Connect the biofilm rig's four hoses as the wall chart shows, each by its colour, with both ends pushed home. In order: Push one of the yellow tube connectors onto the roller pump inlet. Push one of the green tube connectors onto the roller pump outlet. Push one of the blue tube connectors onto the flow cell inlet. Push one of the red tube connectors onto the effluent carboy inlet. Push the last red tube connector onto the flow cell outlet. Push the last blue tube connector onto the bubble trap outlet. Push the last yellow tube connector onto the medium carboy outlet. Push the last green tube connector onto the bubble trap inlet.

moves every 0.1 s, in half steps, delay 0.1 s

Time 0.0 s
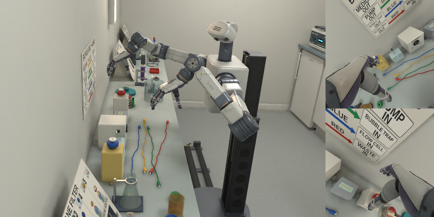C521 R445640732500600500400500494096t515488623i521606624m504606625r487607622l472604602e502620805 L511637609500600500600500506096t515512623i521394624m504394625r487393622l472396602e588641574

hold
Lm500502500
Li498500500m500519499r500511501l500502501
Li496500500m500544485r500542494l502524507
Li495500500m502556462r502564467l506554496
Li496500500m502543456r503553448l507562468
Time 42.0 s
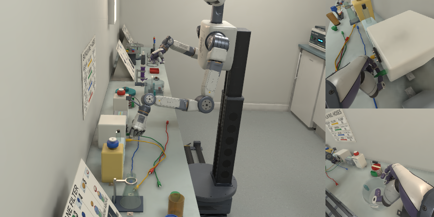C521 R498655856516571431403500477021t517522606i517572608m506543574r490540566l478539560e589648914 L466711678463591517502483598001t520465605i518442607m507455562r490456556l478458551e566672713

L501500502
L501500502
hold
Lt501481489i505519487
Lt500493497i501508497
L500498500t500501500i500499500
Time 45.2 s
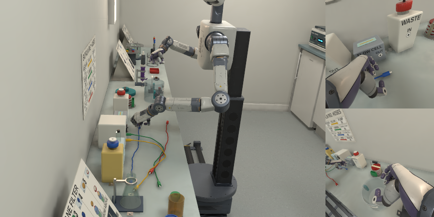C521 R497656856516571431403500477021t517522606i517572608m506543574r490540566l478539560e589648914 L478710715500591541600500500020t517477607i517429607m507456574r490460566l478460559e583656683

L490536513t500498500i500505500
L494536511500502500500
L497528508t500499500i500504500
L500518506t500497500i500505500
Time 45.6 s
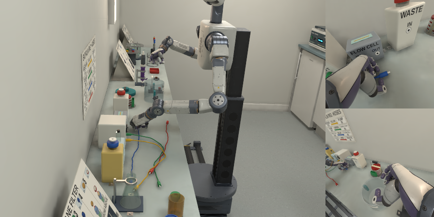C521 R497656856516571431403500477021t517522606i517572608m506543574r490540566l478539560e589648914 L476717717500591541600500500012t517473606i518436607m507456574r490460566l478460559e581659687

L503510503t500497500
L501506502t500496501i500505501
Lt500496501i501504501
Li501505500
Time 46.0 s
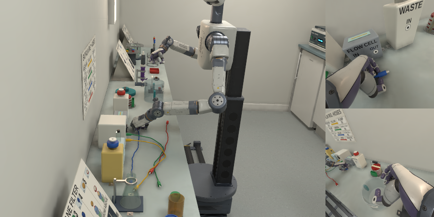C521 R498656856516571431403500477021t517522606i517572608m506543574r490540566l478539560e589648914 L476719718500591541600500499007t517470606i518440607m507456574r490460566l478460559e581660687

Lt500497499i501504498
Lt501486493i502513491m500500497r500500498l501500499
Lt503477486i505521484r500500497l501500497
Lt503475484i504523481m500500497
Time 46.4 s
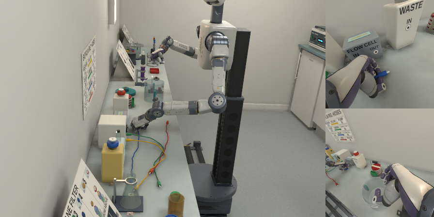C521 R497656856516571431403500477021t517522606i517572608m506543574r490540566l478539560e589648914 L476719718500591541600500499003t518467606i520443608m507456574r490460565l478460559e580660687

Lt503475484i503525481m500500497r500500497
Lt503475484i505524482m500500497r500500497l501499498
L502502499500498500500m500500497l501499498
L502496499499494498500m500500497r500500497l500499498
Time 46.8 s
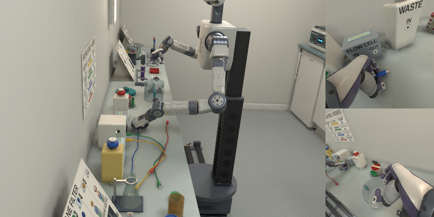C521 R497656856516571431403500477021t517522606i517572608m506543574r490540566l478539560e589648914 L476719718500591541600500499001t518465605i519443607m507456570r490460562l479460556e580660687

L503488500500488497500
L504482502500474494500t503477485i506524483m500500497r500499497l500500498
L506480500500460494500t502481488i504521486m500500497
L504478499499450493500t502485491i504518489m500500497r500499497l500499498
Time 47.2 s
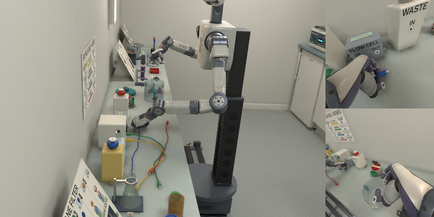C521 R497656856516571431403500477021t517522606i517572608m506543574r490540566l478539560e589648914 L477717718498591540600498509001t518465605i518443607m507456566r490460559l479459553e583661689

L504478499501446492500t501488494i503515492m500500497l500499498
L503478497502444490500t502485491i504517489m500499498r499499498
L503478495503444492500t502482489i504520486
L505482490503444492500t502480487i505522484r499498500
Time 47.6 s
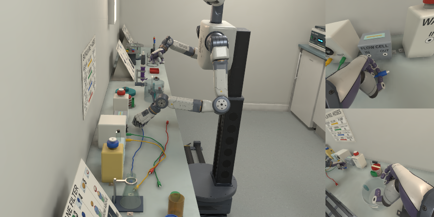C521 R497656856516571431403500477021t517522606i517572608m506543574r490540566l478539560e589648915 L477712718488592538589493545001t518466606i518443608m507456563r490459556l478458551e588669702

L504486486505444493500t503477485i506524481r500498500
L503492485505444493500t503475483i506526479
L503498482505446493500t504475483e481518561
L503500482508446493500e480510535
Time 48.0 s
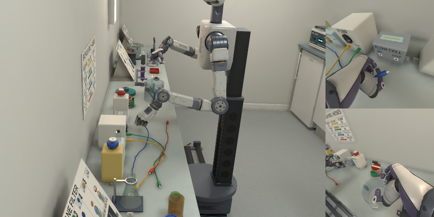C521 R497656856516571431403500477021t517522606i517572608m506543574r490540566l478539560e589648914 L478709715478591535563486576001t518465606i518443608m507455562r490457556l478458551e587674717

L501500480508444493500e478504508
L501500480506444495500t503477485i506524481e475500492
L501500480507446496500t502481488i505521485m500499499r500499499l500499499e472498492
L494502484509448498500t502485491i504518488m500499498r500499498e467500502
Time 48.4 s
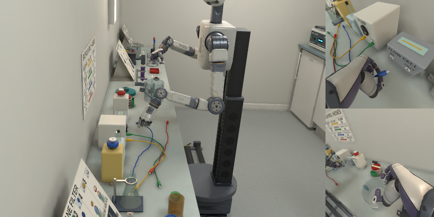C521 R497656856516571431403500477021t517522606i517572608m506543574r490540566l478539560e589648915 L478709710468591528527480594001t518465606i518443608m507455562r490457556l478458551e583676721

L488506489509452498500t501489494i503514491e462498501
L484508493504466499500i503514492m500501500r499500500e463498503
L482508494502482499500t501489494
R500500500 L487506498
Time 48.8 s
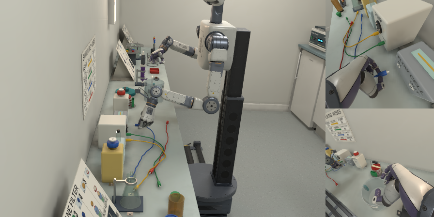C521 R497656856516571431403500477021t517522606i517572608m506543574r490540566l478539560e589648915 L476710707461590521495475597002t518466606i518443608m507454561r490456554l478457550e576675721

hold
L500500500500500500500
hold
L498500501
L489498499500498500500e489498494
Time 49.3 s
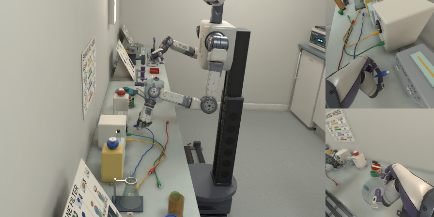C521 R497656856516571431403500477021t517522606i517572608m506543574r490540566l478539560e589648915 L474711707461590521492474596002t518466606i518443608m507455561r489456555l478457550e574675722

L477498498501496502500e480496486
L473498497e474494482
L475500498e477492485
L483498499e485494492
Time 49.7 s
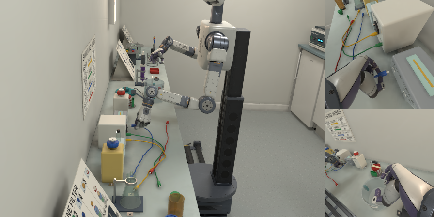C521 R497656856516571431403500477021t517522606i517572608m506543574r490540566l478539560e589648915 L471710707460589520491474596002t518466606i518443608m507455561r489456555l478457550e570675720

L494500500498498501500e495498497
L500500500
L500500500500500500500
hold
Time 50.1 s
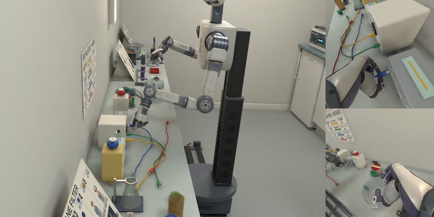C521 R497656856516571431403500477021t517522606i517572608m506543574r490540566l478539560e589648915 L468710707459589520490474596002t518466606i518443608m507455561r489456555l478457550e568674719

hold
hold
L499500498
L496500498
L493500498
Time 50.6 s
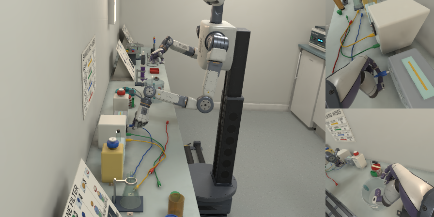C521 R497656856516571431403500477021t517522606i517572608m506543574r490540566l478539560e589648915 L468710706459589520491474596002t518466606i518443608m507455561r489456555l478457550e568674719

L490500501
L490500501
L493500501
Lt503486493i504517489m500500501r500501501l500501501
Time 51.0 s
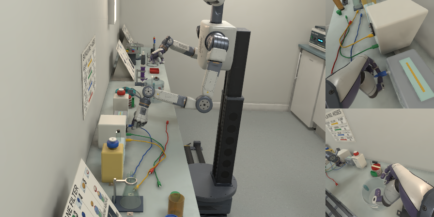C521 R497656856516571431403500477021t517522606i517572608m506543574r490540566l478539560e589648915 L467710706460589520490474596002t517466606i518443608m507455561r489456555l478457550e566674719

Lt503484491i504519486
Lt504481489i505521484
Lt504477486i506524481
L490498501t504475483i506525479l501500500
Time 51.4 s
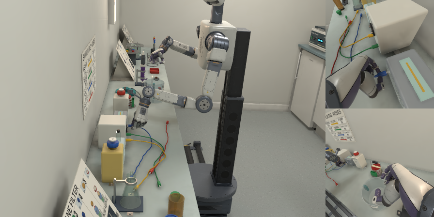C521 R497655856516571431403500477021t517522606i517572608m506543574r490540566l478539560e589648915 L467710706460589520490474596001t517466606i519443608m507455562r489457556l477458551e566674719

L484498503
L480498504t505475484i506525480
L477496507
L474496507
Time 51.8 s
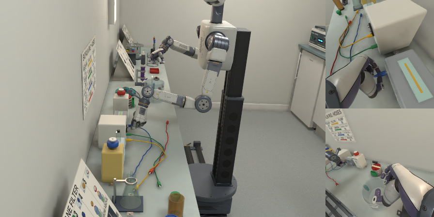C521 R498655856516571431403500477021t517522606i517572608m506543574r490540566l478539560e589648915 L466711706460589520490474596001t516465605i518443607m507455562r489457556l478458551e565673719

L470496508
hold
hold
hold
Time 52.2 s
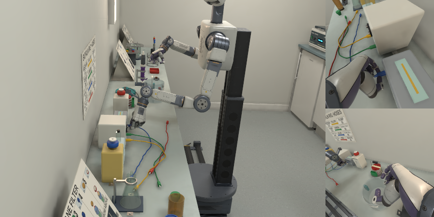C521 R498655856516571431403500477021t517522606i517572608m506543574r490540566l478539560e589648914 L464710707460589520489474596001t515464605i518442607m507455562r489457556l478458551e563673720

hold
L493498504
L503500500500500500500
L503500500t505476483i506525481
hold
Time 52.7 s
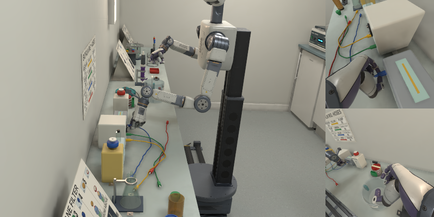C521 R497655856516571431403500477021t517522606i517572608m506543574r490540566l478539560e589648915 L465710706459589520489474596001t517465605i519443607m507455562r489457556l478458551e564673720

L501500502
Lt504477484i506524482
Lt503483491i504518489r500499499
Lt501494497i501507497r500500499
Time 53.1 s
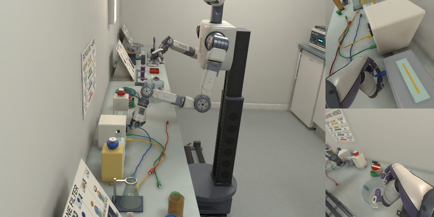C521 R497656856516571431403500477021t517522606i517572608m506543574r490540566l478539560e589648915 L465711706460589519489474596001t517465605i518443607m507455562r489457556l478458551e564673720

L500498500t500501500i500499500r500501500
L506488498t500504501i500498500r500501500
L517472496500504500500t500505500i500496499
L531456497496520501500t499514500i498487498m500501505r500502503l500501504
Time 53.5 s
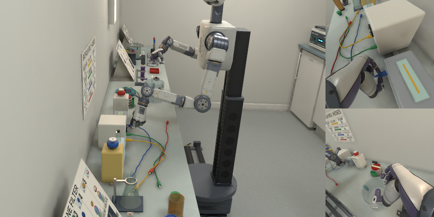C521 R497656856516571431403500477021t517522606i517572608m506543574r490540566l478539560e589648915 L465709706460589520490474596005t517468606i518440608m507455562r490458556l478458551e564673720

L544450502494538502500t499511501i498487500m500501506r500501506l500501503e555494450
L552460511493550501500t500507501i499491500m500500506r500501505l501502506e570490440
L555474521493554501500t501501500m500500506l500500503e575484440
L556486528493556504500t501499499m500500506r500500502l500499503
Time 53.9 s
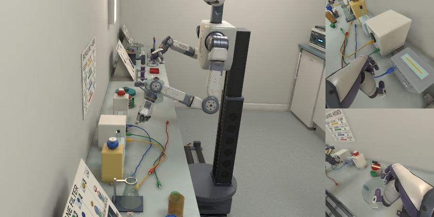C521 R497656856516571431403500477021t517522606i517572608m506543574r490540566l478539560e589648915 L475700708465590526517479596022t516479607i517428607m507456568r490459561l478460555e575672711

L556492531493558504500r500500502l500500502
L557494533493558504500
L557496533494556505500r500500502
L556498531495556507500r500500502l501500501
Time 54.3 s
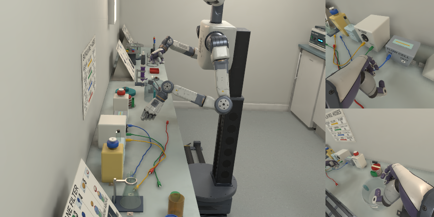C521 R497656856516571431403500477021t517522606i517572608m506543574r490540566l478539560e589648915 L487698715475591533555485582021t517478606i517427607m507456574r490459563l478460558e591667699

L556500531497556505500r500500502l501500501e559440434
L557500533497556505500r500500502e551432430
L557502533497556508500l500501501
L554506532499556508500
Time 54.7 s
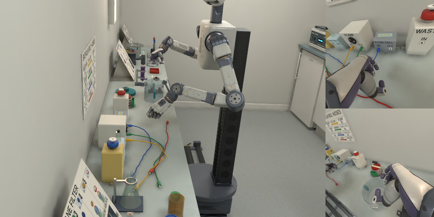C521 R497656856516571431403500477021t517522606i517572608m506543574r490540566l478539560e589648914 L500698722486592538584491554021t517478606i517427607m507456574r490459565l479460559e604655686

L554510532498556507500
L553514531499556508500
L553518531499556508500
L551530535501550507500
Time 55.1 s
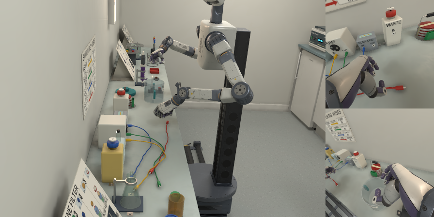C521 R497656856516571431403500477021t517522606i517572608m506543574r490540566l478539560e589648914 L511700729496592540599497516021t517478606i517427607m507456574r490459566l478461560e608640674

L545540537502542506500
L527540532503526503500
L510536521
L500522513
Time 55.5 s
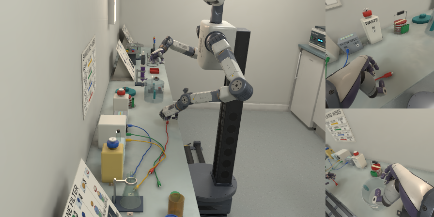C521 R497656856516571431403500477021t517522606i517572608m506543574r490540566l478539560e589648915 L520708736504591541600500490021t517478606i517427607m507456574r490459566l478461560e604632668

hold
hold
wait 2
L497506503t500495500i500505500
L492514507
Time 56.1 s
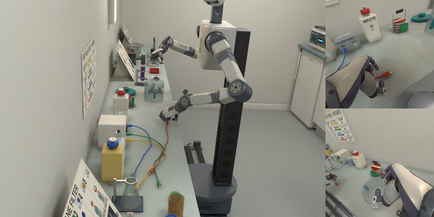C521 R497656856516571431403500477021t517522606i517572608m506543574r490540566l478539560e589648915 L519710737504591541600500491021t517478606i517428607m507456574r490459566l478461560e604635669

L491528511
L490536513498502501500i500505500
L495536512
L499528508t500499500i500505500
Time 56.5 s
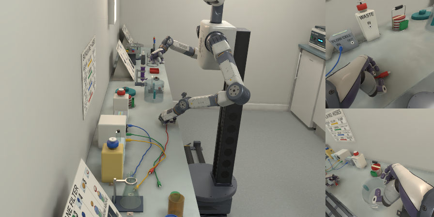C521 R497656856516571431403500477021t517522606i517572608m506543574r490540566l478539560e589648915 L518716739504591540599500490013t517473606i517434608m507456574r490459566l478461560e603640672

L501518504t500498500i500505500
L500510503t501497500i501505500
Lt500497501i500505500
Lt500496501i501504501
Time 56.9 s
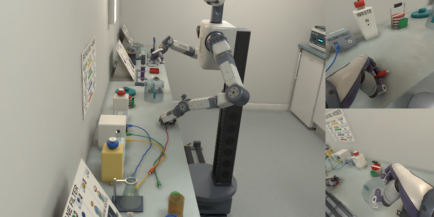C521 R498655856516571431403500477021t517522606i517572608m506543574r490540566l478539560e589648915 L517719740503591540599501490008t518471605i518440607m507456574r490459566l478461560e602643674

Li500504501
Lt499499501i500502501
Lt500491496i501509495m500500499r500500499l501500499
Lt502481489i504517487m500500497r500500497l501500497
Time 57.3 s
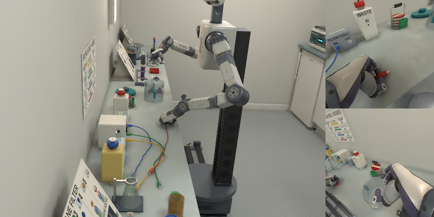C521 R497656856516571431403500477021t517522606i517572608m506543574r490540566l478539560e589648914 L517718740503591540599501490004t518469606i518442608m507456574r490459566l478461560e602643674

Lt503474483i506523481
Lt503476485m500500497r500500497
Lt503475485i506524483m500500497r500500497l501499497
Lm500500497e483488486
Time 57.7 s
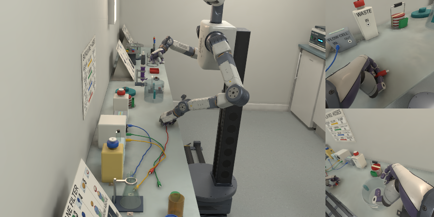C521 R497656856516571431403500477021t517522606i517572608m506543574r490540566l478539560e589648915 L517719740503592540599501490001t519466605i519443606m507456570r490460563l479461557e602643674

Lm500500497r500500497e467478473
Lm500500497r500499497l500500498e461474470
Le462474474
Lm500500497r500499497l500500498e462476477
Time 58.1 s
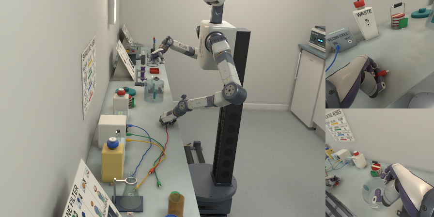C521 R497656856516571431403500477021t517522606i517572608m506543574r490540566l478539560e589648915 L517719740503592540599501490001t519465605i519443607m507456566r490459559l479460554e597640670

Le462476480
Le463478482
Lm500499498r500499499l500499499e463480484
Le464480486
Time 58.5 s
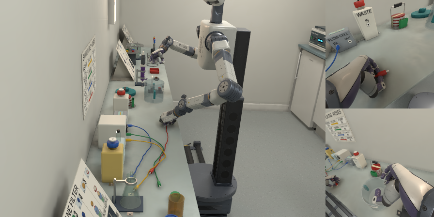C521 R497656856516571431403500477021t517522606i517572608m506543574r490540566l478539560e589648915 L517719740503592540599501490001t519465605i519443607m507456564r490459557l479460552e590634666

Le465480487
Le465482490
Le467484492
L502506499500500497500e467484492
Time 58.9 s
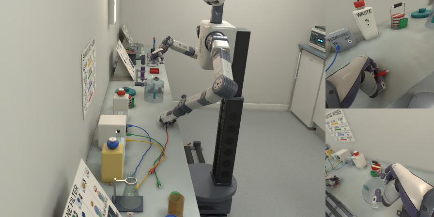C521 R497656856516571431403500477021t517522606i517572608m506543574r490540566l478539560e589648915 L517719740503592540599501490001t519465605i519443607m507455563r490458557l478459551e583630663

Le466484495
Le466484495
L503502500499498498500e469484495
L501488504499494498500e480486496
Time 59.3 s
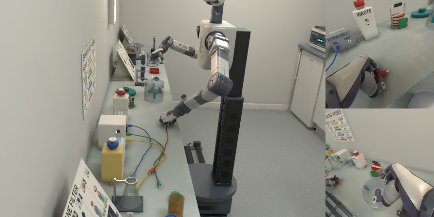C521 R497656856516571431403500477021t517522606i517572608m506543574r490540566l478539560e589648915 L517719740504591540599501490001t519465605i519443607m507455563r490458557l478459551e576627662

L498468510502490499500e492484494
L493440522502484499500t502478485i505523483r499499499l500499499
L486416536500478500500t501482489i504520487m500499499r499499498
L481406551500474500500t501486492i504517491m500499498l500499498
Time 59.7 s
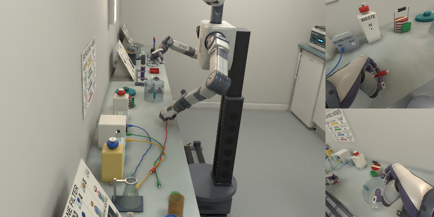C521 R497656856516571431403500477021t517522606i517572608m506543574r490540566l478539560e589648915 L516710743500591541600500499001t518465605i519443607m507455563r490457556l478458551e573624660

L476406561500474500500m500500499r500499499l500499499
L472412569500474500500t502483489i504519487
L470416573500472500500t502480487i505522484m500501501l500500501e440562544
L470422576500472500500t503478486i506524482r500500501e424576562
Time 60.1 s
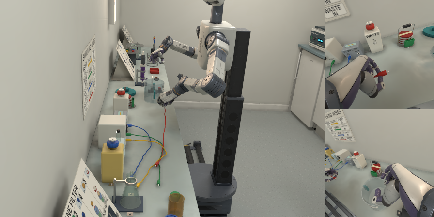C521 R497655856516571431403500477021t517522606i517572608m506543574r490540566l478539560e589648915 L511691756493591540598500518002t518465605i518442608m507455561r490456555l478457550e568628663

L467424578500472500500t503476484i506525480e413584583
L465428582500472500500t503476483e407588606
L464430587498472501500e400578629
L462434588497472500500e398564645
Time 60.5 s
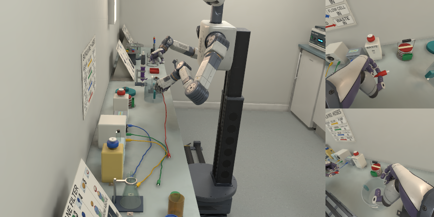C521 R497655856516571431403500477021t517522606i517572608m506543574r490540566l478539560e589648915 L504675773485591538593500537001t518465605i518443608m507455562r490457556l477458551e551645679

L465442582499474498500e410544644
L477460559500480500500t503478485i506524482e440522605
L489476539t502482489i505521486m500499499r500499499l501500499e453494562
L493482532501496502500t501486492i504517489m500499498r500499498e419436522
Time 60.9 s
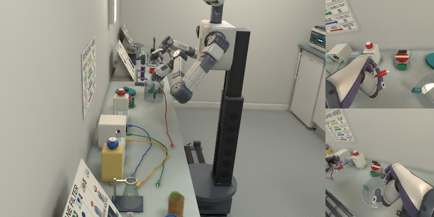C521 R497656857516571431403500477021t517522606i517572608m506543574r490540566l478539560e589648915 L498664787479591535585500552001t518465606i518443608m507455562r490457556l477458551e533654706

L491486521500494500500t500490495i503513492m500499499e387384507
L486488515499490498500t500489494i503515491r500500499e404390511
L487488516499490498500t501485491i504517488m500501501r500501501l500500501e439424524
L493484522499494498500t502482489i504519486e454440529
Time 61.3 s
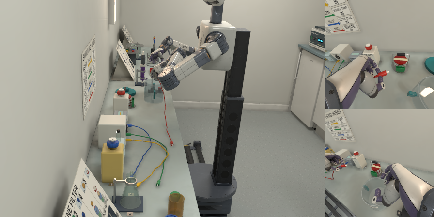C521 R497656856516571431403500477021t517522606i517572608m506543574r490540566l478539560e589648915 L495661792477591534583500556002t518466606i518443608m507454561r490456554l478458550e515637710

L491480529500492500500t502483490i504519487e450430540
L479470549500486500500t502488493i503515491r500499499e437400570
L471460567499480498500i503514491r500499499e439392592
L474462562499482498500e460414582
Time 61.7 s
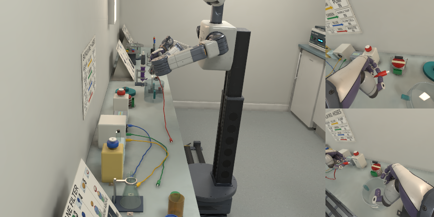C521 R497655856516571431403500477021t517522606i517572608m506543574r490540566l478539560e589648915 L492656800473591531578501563002t518466606i519443608m507455562r490456555l478458551e504622720

L486476541500488500500t502485492i504517489m500500501e481450551
L495490515t501488494i503514491e494478524
L500496503t501489495i503513492r500501500
L499500498502500499500
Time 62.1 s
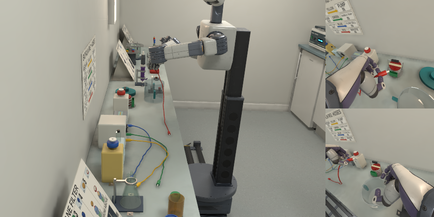C521 R497655857516571431403500477021t517522606i517572608m506543574r490540566l478539560e589648915 L489652807471591529573501569002t518466606i518443608m507455562r490456555l478458551e498609733

hold
hold
hold
hold
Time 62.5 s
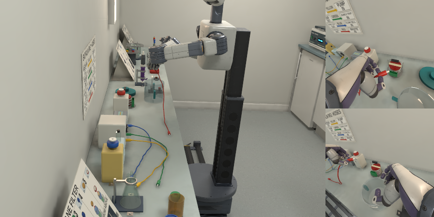C521 R497656856516571431403500477021t517522606i517572608m506543574r490540566l478539560e589648914 L489652808472591530573500569002t518466606i518443608m507455562r490457555l478458551e498609733

hold
hold
hold
hold
hold
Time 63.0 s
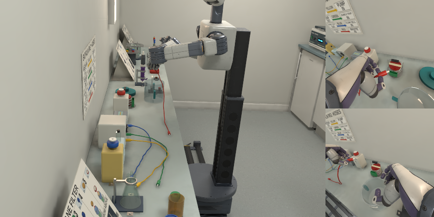C521 R497656856516571431403500477021t517522606i517572608m506543574r490540566l478539560e589648914 L489652807472591530573500569002t518466606i518443608m507455562r490457555l478458551e498609732

L498508489
L495522473500498500500
L492540451502486496500
L489556433505474493500e517534446
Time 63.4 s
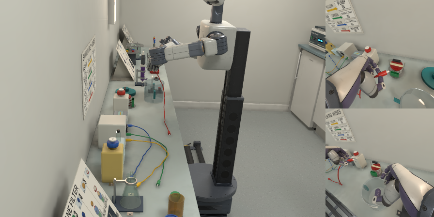C521 R497656856516571431403500477021t517522606i517572608m506543574r490540566l478539560e589648915 L488655804472591529572500570002t518466606i518443608m507455562r490457555l478458551e499610730

L488566421509464492500e523542438
L486572417509458492500e529546436
L487574414511454491500e535548436
L488572415512454492500e539544438
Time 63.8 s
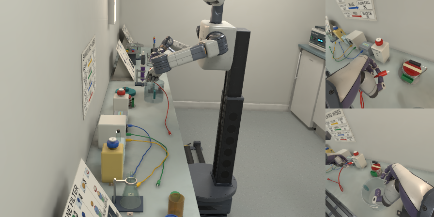C521 R497655856516571431403500477021t517522606i517572608m506543574r490540566l478539560e589648915 L486669787469591527550492586002t518466606i518443608m507455562r490457555l478458551e503619717

L487572414513454494500e546548440
L485570415512454495500e558564439
L485570418512454495500e574578445
L483572419513456497500t501487493i503514491r499500501e580578455
